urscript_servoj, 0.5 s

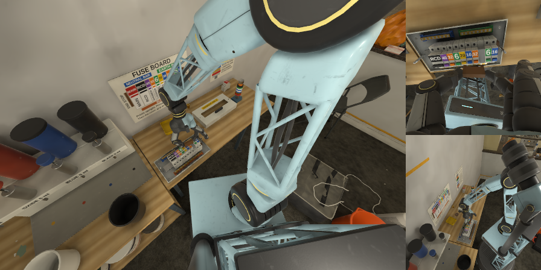R joints -18 10 16 132 -2 51 103, 385 217 142, -18 -10 -98, 38 -92 2, 44, tips 0 -34 175, 30 103 173, 0 34 177, -30 96 176. Torso joints 468. Camera 10 193 757, 55 -8 -83, -15 -99 0
servoj([-0.3199, 0.1705, 0.2785, 2.2956, -0.0351, 0.8894, 1.8033])
rq_move(181)
set_thumb([0.000, -0.034, 0.175])
set_index([0.030, 0.103, 0.173])
set_middle([0.000, 0.034, 0.177])
set_ring([-0.030, 0.096, 0.176])
set_torso([0.468])

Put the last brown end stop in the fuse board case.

servoj([-0.4127, 0.1955, 0.4996, 2.2823, -0.2349, 0.8804, 1.3653])
rq_move(206)
set_thumb([0.000, 0.004, 0.159])
set_index([0.030, 0.108, 0.170])
set_middle([0.000, -0.024, 0.147])
set_ring([-0.030, 0.095, 0.176])
